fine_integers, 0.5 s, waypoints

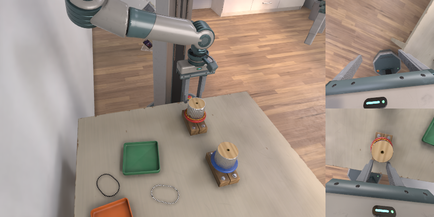R 339 -402 101, 0 0 -100, -50 -87 0, 47. L 566 68 275, 0 0 -100, 0 -100 0, 128. Base. Camera 695 -947 665, -49 52 -70, 72 69 1
33950,-40249,10071,-30339,8142,22,4659,56571,6763,27541,-31400,-4,35,12800,0,0,0

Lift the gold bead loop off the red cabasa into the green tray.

33918,-40268,7091,-30347,8141,-14,4659,56551,6777,27545,-31409,-3,20,12800,2,2,-3
